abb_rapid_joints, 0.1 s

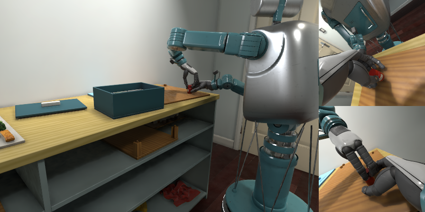R joints 31 -2 -60 103 -27 -55 117, 496 162 831, 34 84 -41, 93 -38 0, 48, tips 15 15 124, 24 79 125, 6 78 125. L joints 110 34 -109 78 135 -84 -105, 498 168 860, 0 0 -100, 77 64 1, 19, tips 14 -31 124, 24 -63 125, 6 -66 125. Torso joints 198. Base. Camera -412 1042 1068, 79 -56 -27, -57 -82 2
T_ROB_R: MoveAbsJ [31.4,-1.6,-59.6,103.0,-27.2,-55.1,116.8], vmax, fine, tool0;
T_ROB_R: g_MoveTo 48.4;
T_ROB_R: Set_thumb [15.4,15.1,124.2];
T_ROB_R: Set_index [23.9,78.7,125.4];
T_ROB_R: Set_middle [6.5,78.4,125.1];
T_ROB_L: MoveAbsJ [110.0,33.6,-109.1,78.0,135.5,-83.7,-104.5], vmax, fine, tool0;
T_ROB_L: g_MoveTo 19.1;
T_ROB_L: Set_thumb [14.1,-30.7,124.0];
T_ROB_L: Set_index [23.7,-63.4,124.8];
T_ROB_L: Set_middle [5.7,-66.3,125.3];
Set_torso [198.3];
Set_base [0.0,0.0,0.0];

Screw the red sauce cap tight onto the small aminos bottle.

T_ROB_R: g_MoveTo 48.1;
T_ROB_R: Set_thumb [15.7,14.4,124.1];
T_ROB_R: Set_index [23.9,78.6,125.5];
T_ROB_R: Set_middle [6.4,78.5,125.2];
T_ROB_L: g_MoveTo 4.0;
T_ROB_L: Set_thumb [14.5,-38.2,122.0];
T_ROB_L: Set_index [23.2,-61.4,123.8];
T_ROB_L: Set_middle [5.7,-61.3,123.3];
Set_base [0.0,0.2,0.0];
